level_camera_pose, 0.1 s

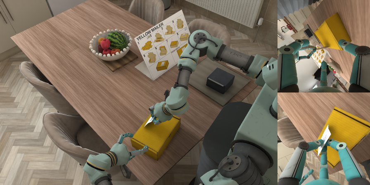R -12 958 672, -41 85 35, 68 53 -51, 0, tips 0 -8 145, 6 3 146, -6 4 146. L -100 961 518, 58 54 61, -37 84 -40, 88, tips 0 52 146, 45 -25 146, -45 -26 146. Base. Camera 1127, -7 75 66, 100 9 0
R497740418459585535568553449000t500500500i500500500m500500500 L475740380558554561463584460088t500500500i500500500m500500500 B500500500

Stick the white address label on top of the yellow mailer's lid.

R500744416t500508496i488493492m511492493 L475740380558554561463584461089
